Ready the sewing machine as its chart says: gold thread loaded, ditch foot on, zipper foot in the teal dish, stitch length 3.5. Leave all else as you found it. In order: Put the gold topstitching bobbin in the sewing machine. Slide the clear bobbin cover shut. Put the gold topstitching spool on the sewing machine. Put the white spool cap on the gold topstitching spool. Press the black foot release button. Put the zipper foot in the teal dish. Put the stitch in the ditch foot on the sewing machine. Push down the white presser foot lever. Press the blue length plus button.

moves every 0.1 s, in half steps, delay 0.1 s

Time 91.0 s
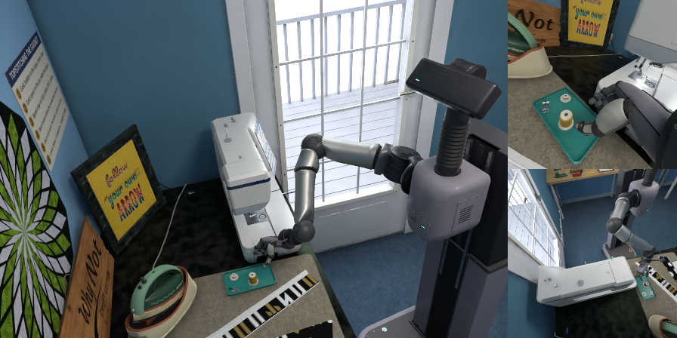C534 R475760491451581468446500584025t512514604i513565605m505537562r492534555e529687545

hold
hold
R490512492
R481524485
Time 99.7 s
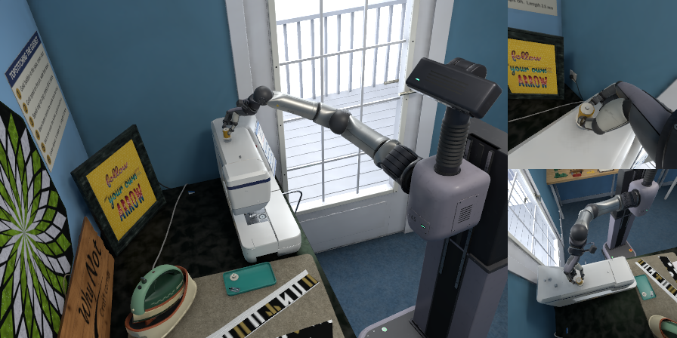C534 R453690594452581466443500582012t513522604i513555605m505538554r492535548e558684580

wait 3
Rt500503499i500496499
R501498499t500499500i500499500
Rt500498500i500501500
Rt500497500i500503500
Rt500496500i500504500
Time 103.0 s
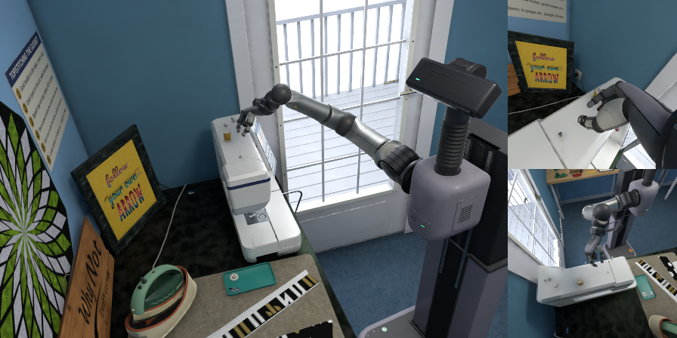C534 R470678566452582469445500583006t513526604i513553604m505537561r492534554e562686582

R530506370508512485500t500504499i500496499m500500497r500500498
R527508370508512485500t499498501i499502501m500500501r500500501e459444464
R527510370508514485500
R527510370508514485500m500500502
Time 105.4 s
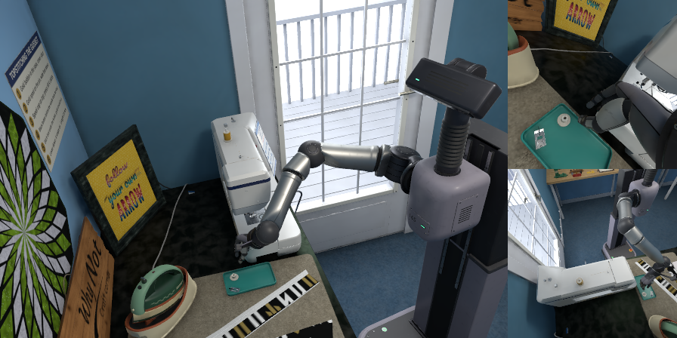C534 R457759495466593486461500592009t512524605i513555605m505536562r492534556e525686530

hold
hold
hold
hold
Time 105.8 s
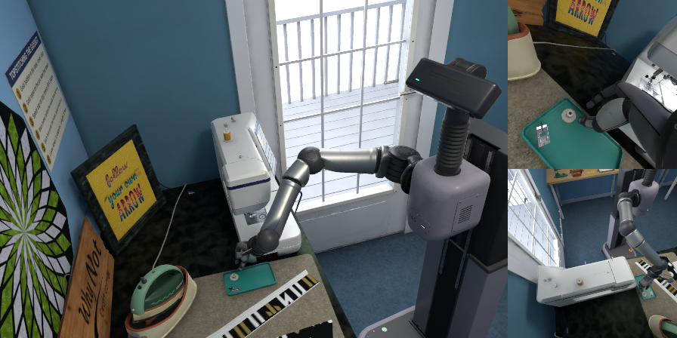C534 R457763494465593486461499592009t512524605i513554605m505536562r492534556e525688529

hold
R493512495
R485528492
R479540489
R478540488
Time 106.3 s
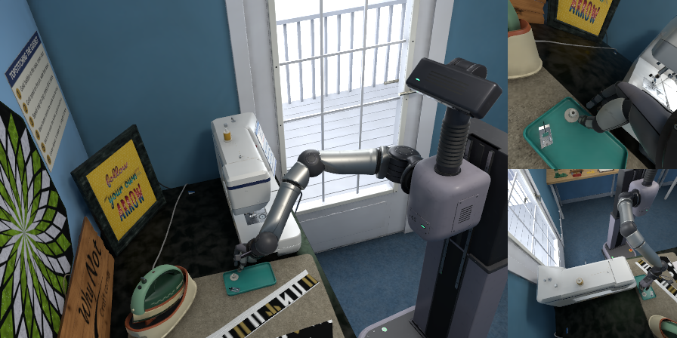C534 R455767493466593486461500592009t512524605i513554605m505536562r492534556e524691526

R482534489499500501500
R488526492
R493514495
hold
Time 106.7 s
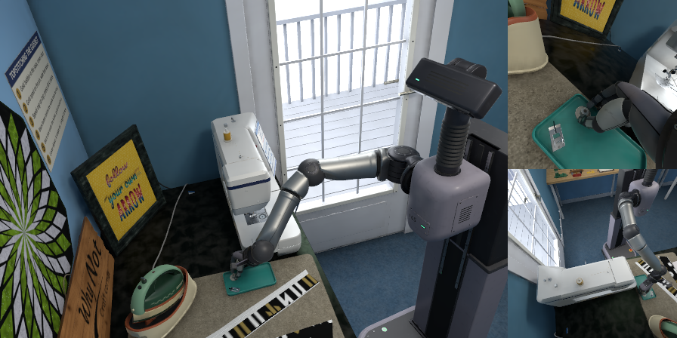C534 R452772492465593485461500592009t512524605i513555605m505536562r492534556e524695522

hold
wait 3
Rt500506500i500495500
hold
Ri500495500
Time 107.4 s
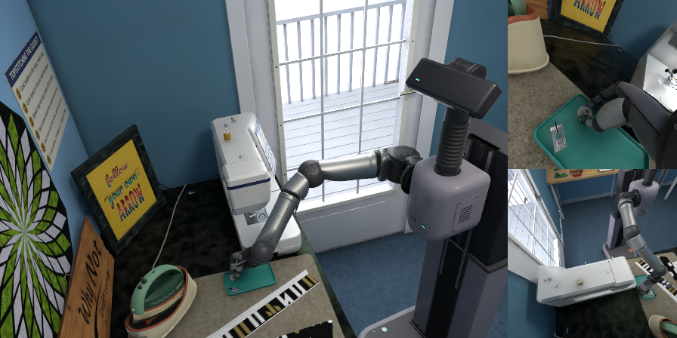C534 R452772492465593485461500592005t512526605i513552606m505536562r492534556e524695522

Rt500502499i500497499
Rt501506498i501493498m500500498r500500498
Rm500500497
Rr500500497
Rm500500497
Rm500500497r500500498
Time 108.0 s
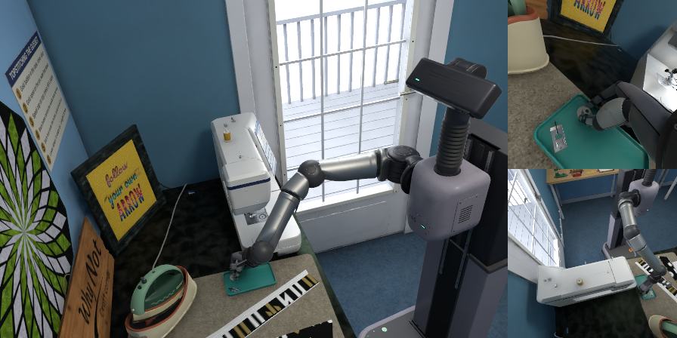C534 R452772492465593485461500592005t513526605i513552606m506536558r492534552e524695522

hold
Rm500500498r500500498
hold
R503482500
R503450500m500501499r500501499
R514418503
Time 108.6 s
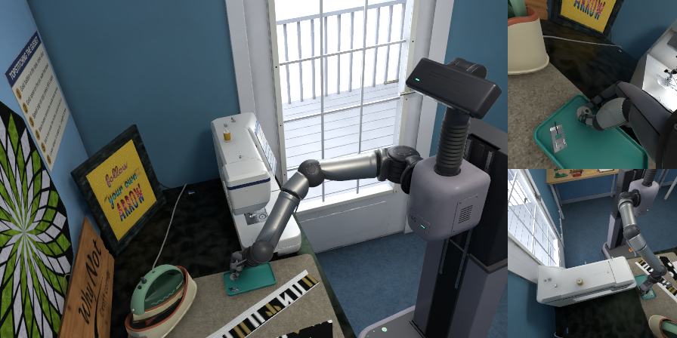C534 R452770492465593486461500592005t513526605i513552606m506537556r492534550e524694523

R531398510
R553392519
R567392526
R577394530e532438585
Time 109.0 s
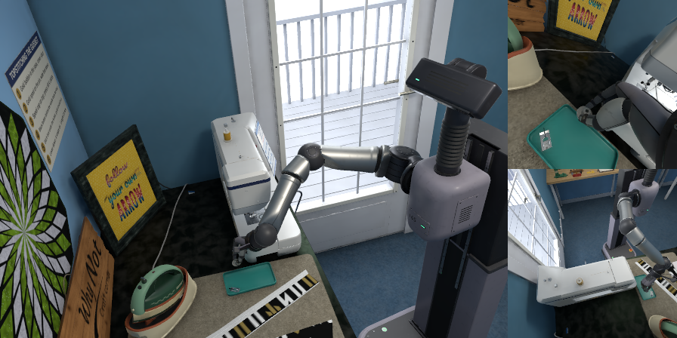C534 R459752495465592485461500592006t513526605i513552606m506537556r492535550e526681534

R578394532e537448585
R576392533
R571390533
R559386532
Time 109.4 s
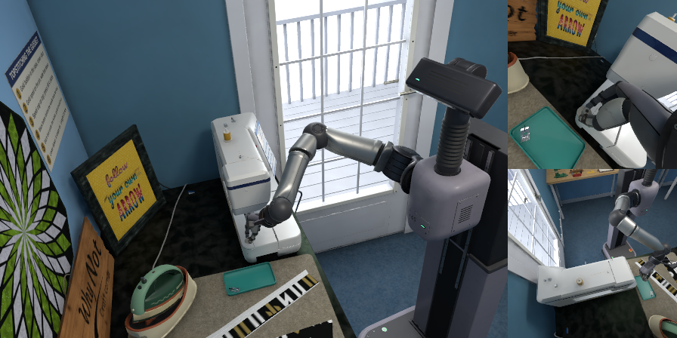C534 R471733501465592485461500592006t513526605i513552606m506537556r492535550e533672548

R547382533
R534378534
R521374535
R508372536
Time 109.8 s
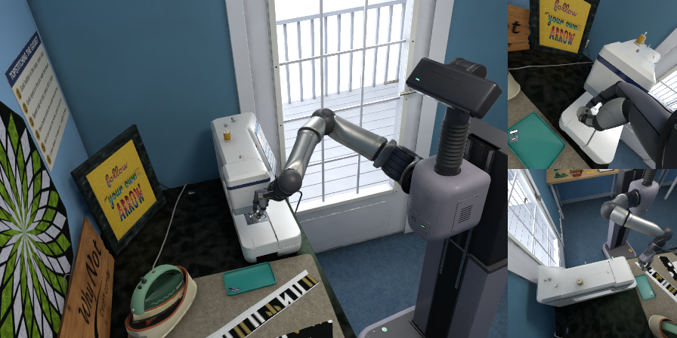C534 R478713507465592485461500592006t513526605i513552606m506537556r492535550e540666557

R498372540
R492378548
R486388562
R480402578
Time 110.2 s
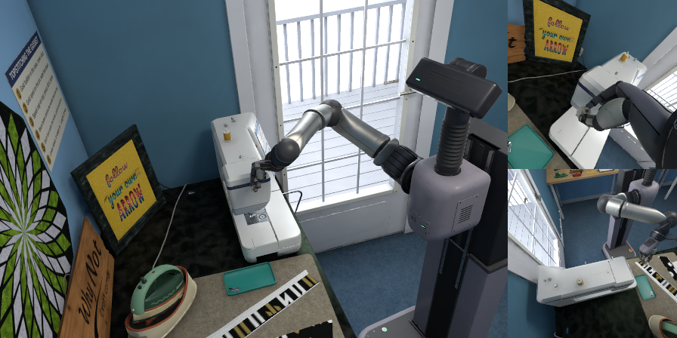C534 R477691516465593485461500592006t513526605i513552606m506537556r492535550e546662561

R473420595e523510531
R470442609
R466464617
R465480622
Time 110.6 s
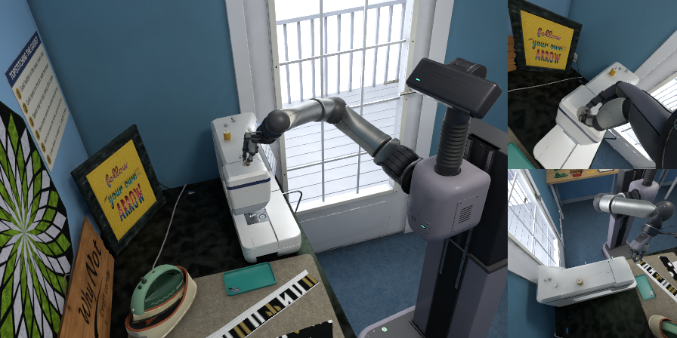C534 R471680534466593485461501592006t513526605i513552606m506537556r492535550e549664566

R463488623
R465492624
R465492624
R465492624
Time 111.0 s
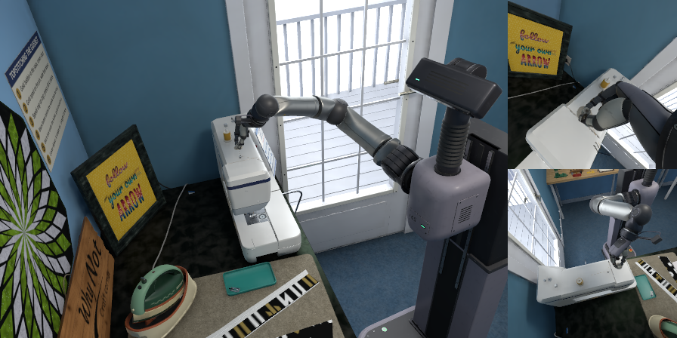C534 R464678556466593485461501592006t513526605i513552606m506537556r492535550e552668571

R463492623
R463492623
R463492620
R468494610
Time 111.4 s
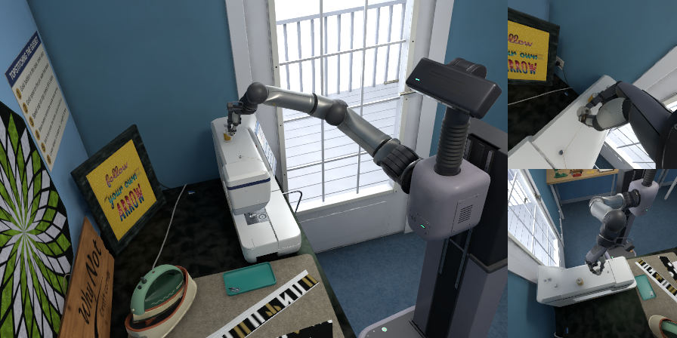C534 R457677578466593485461501592006t513526605i513552606m506537556r492535550e551668570

R472500596
R478510571501500501500
R485522543
R492526521
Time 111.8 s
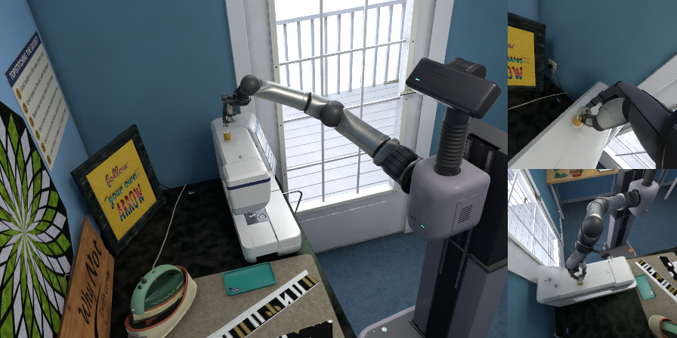C534 R453679592466593485461501592006t513526605i513552606m506537556r492535550e547667566

R498518507
hold
hold
hold
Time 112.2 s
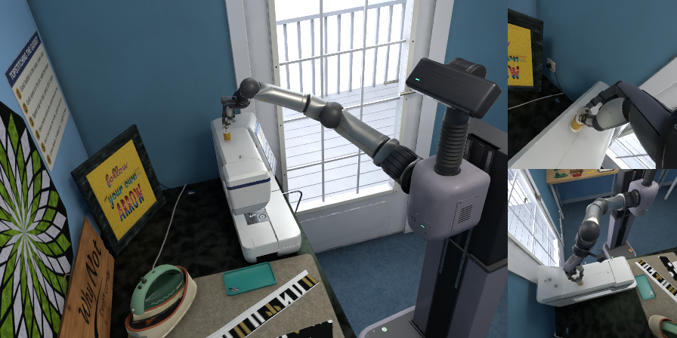C534 R452681593466593485461500592006t513526605i513552606m506537556r492535550e547669567

R503500497
R503502497
R503504497
R503504497
R503504497
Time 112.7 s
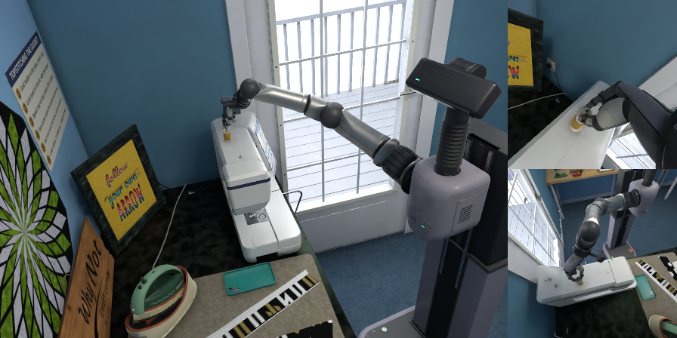C534 R452682593465593485461500592006t513526605i513552606m506537556r492535550e548669567

R501506499
R501504499
hold
hold
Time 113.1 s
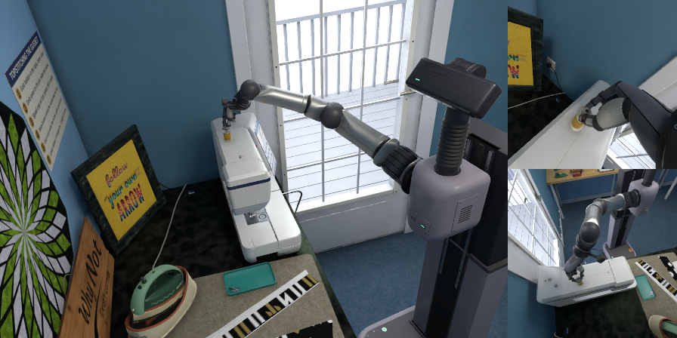C534 R452683593465593485461500592006t513526605i513552606m506537556r492535550e548670568

hold
R503504497
R503510497
R501516499
R501516499
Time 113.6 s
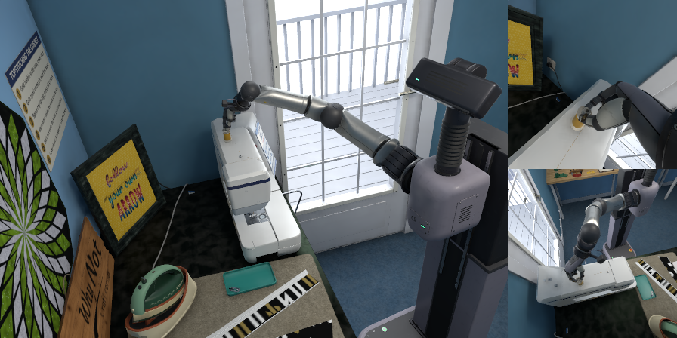C534 R452685593465593485461500592006t513526605i513552606m506537556r492535550e548670569

R501516499
R503516497
R501518499
R500514500
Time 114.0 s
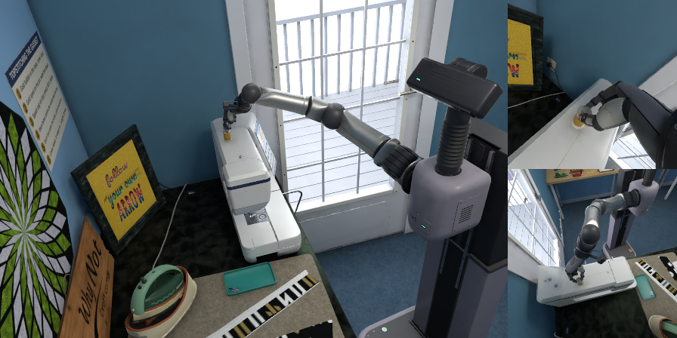C534 R453686593464592486461499592005t514527604i513553606m506537556r492535550e549671570

R499504499
R499496499
hold
R500496497
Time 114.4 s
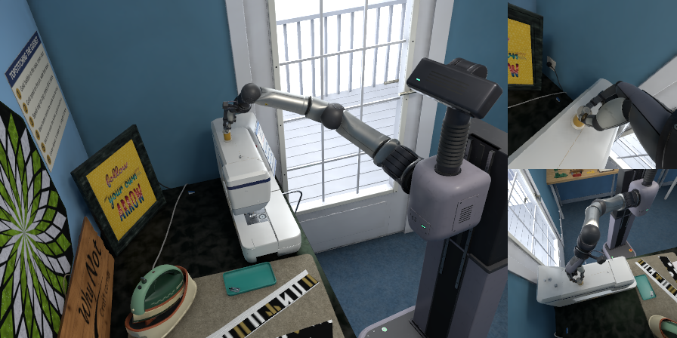C534 R452686593465593485461500592006t513526605i513552606m506537556r492535550e549671569

Ri501494498
Rt500505498i501495498m500499501
Rt500505499
Rr500500501
hold
Rt500504499i501497499
Rt499495501i499507502m500500501
R503496497t499481502i499519502m500500502r500499502
Rt500471500i499531499r500499503
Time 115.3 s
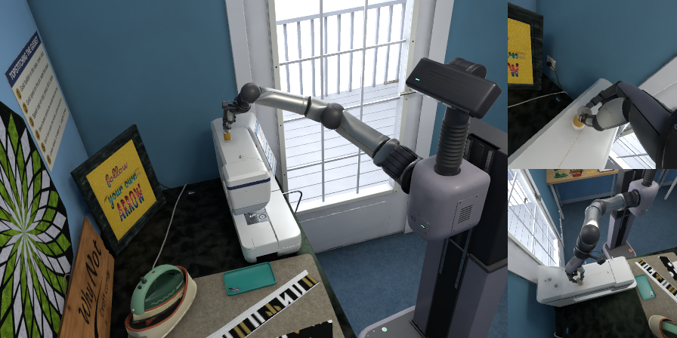C534 R452686593465593485461500592009t513525605i513556607m506536557r492535551e549671569

Rt501471498i500528497m500500502r500499504
Rt501480497i501519497m499500504
Rt500488498r500500502
hold
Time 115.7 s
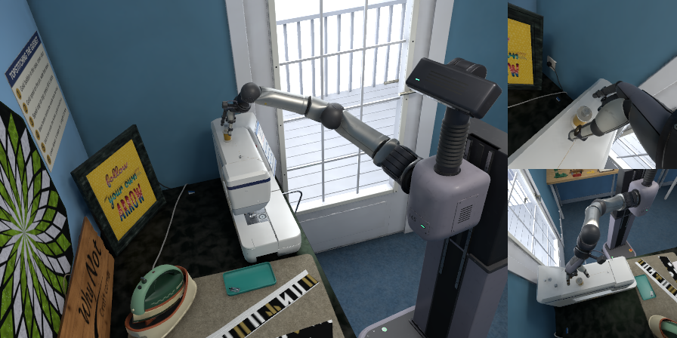C534 R453686593465593485461500592056t513493604i512587604m505536561r492534555e549671569

Rm500500501
hold
R524486500
R554474502
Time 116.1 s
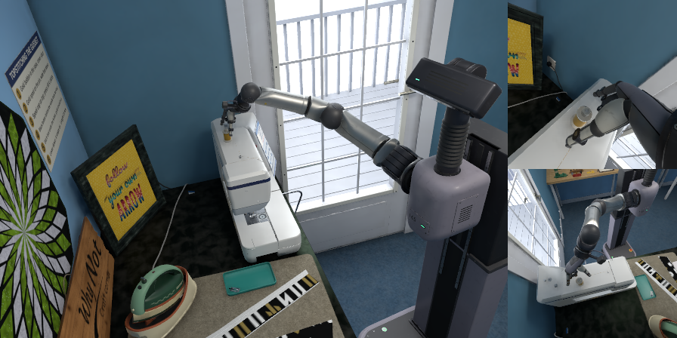C534 R453685593466593485461500592059t513490603i513587605m505536562r492534555e549671570

R589474500498500504500
R614484494495498513500
R627502487492498518500
R632514485491500522500e570648550
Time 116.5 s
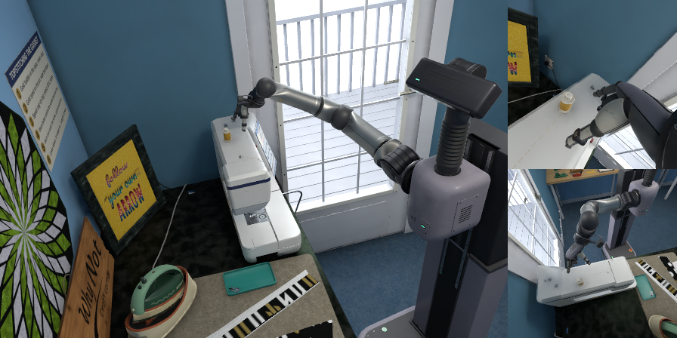C534 R470682593460590483460500592060t513489603i513587605m505536562r492534555e561684582

R625540480488500525500e582646533
R614564480487500531500e602642520
R592592479486500535500e614640504
R565610476484500539500
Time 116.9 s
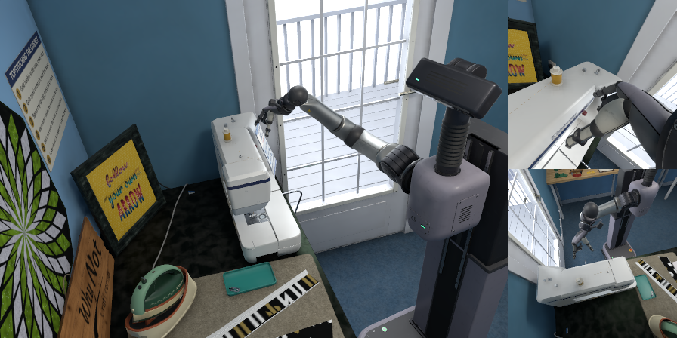C534 R489692590445580477460499592060t513489603i513587605m505536562r492534555e577710586

R542626472481498539500
R528632469480496540500
R524632467480496540500e625598438
R521630467481496542500e637550448
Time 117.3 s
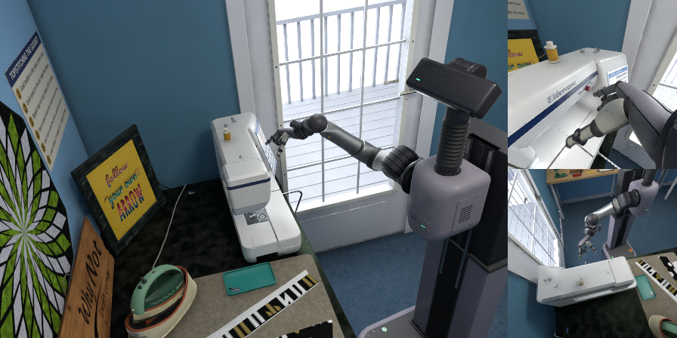C534 R495714585428561468459500591060t513489603i513587605m505536562r492534555e598733578

R516622467481486539500e635484479
R510612469482474533500e607444505
R501588475485462525500e564408534
R494566481488456516500e516370559
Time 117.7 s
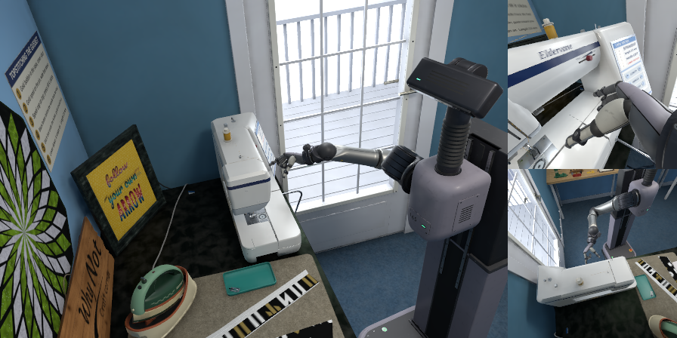C534 R497733579423542452448500585060t513489603i513587605m505536562r492534555e617727577

R488546487491456511500
R483534491492458510500
R479528489492460510500e396336552
R477528486494460508500
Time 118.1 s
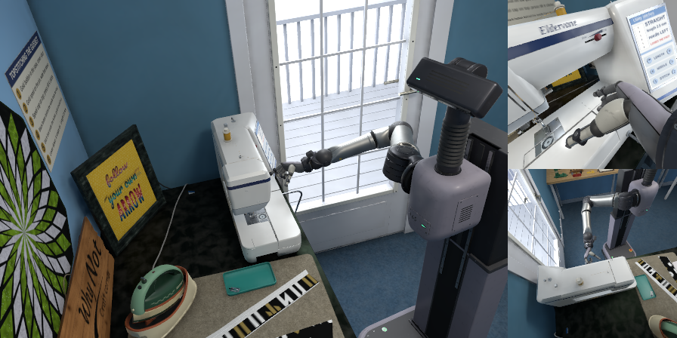C534 R495740577435534432428500569060t513489603i513587605m505536562r492534555e608697589

R470530482494452505500
R460530477494444505500
R446528474496436501500
R436526472497434500500
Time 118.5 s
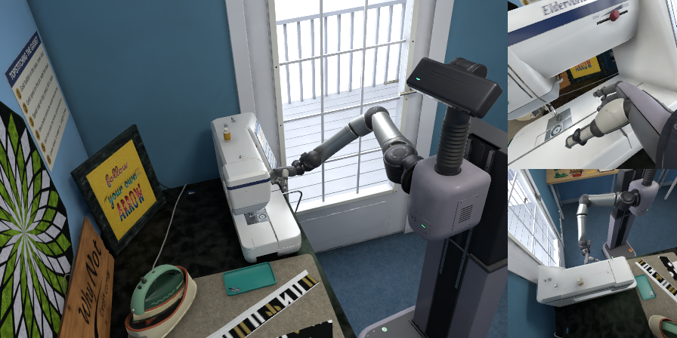C534 R489745574459529414410499543060t513489603i513587605m505536562r492534555e586689590

R432522464499434499500
R434518457500438500500
R438514441501454499500
R441510424
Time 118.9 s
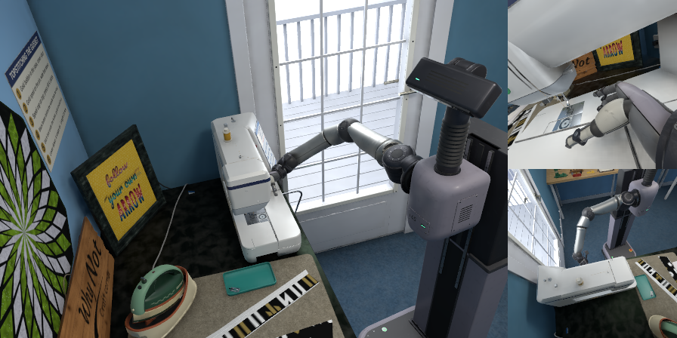C534 R478749566493529405400500507060t513489603i513587605m505536562r492534555e562698583

R451508417
R462506423
R477504445
hold
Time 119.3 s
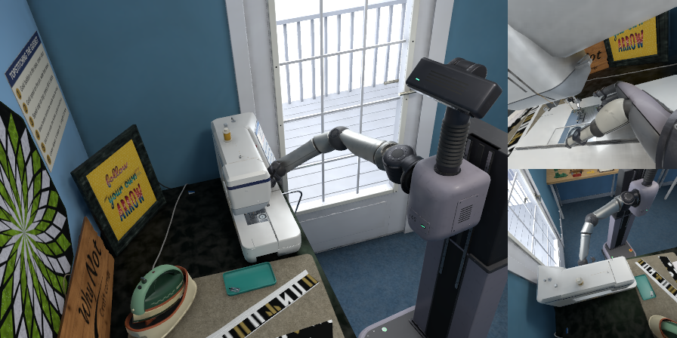C534 R471751553497530405400500503060t513489603i513587605m505536562r492534555e557700579

hold
hold
hold
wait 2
R504498483
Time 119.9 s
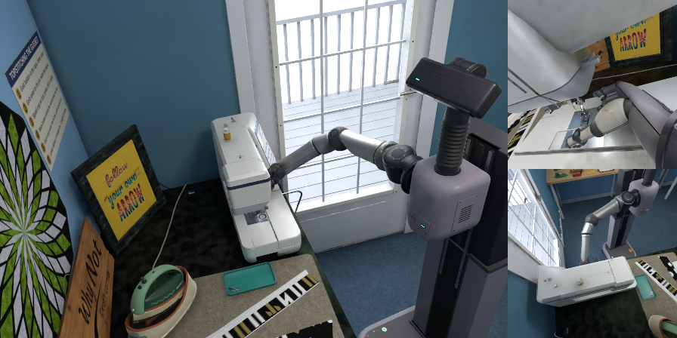C534 R471751552496530405400500504060t513489603i513587605m505536562r492534555e557700579

R507500466
R513500458
R519500464
R522498477
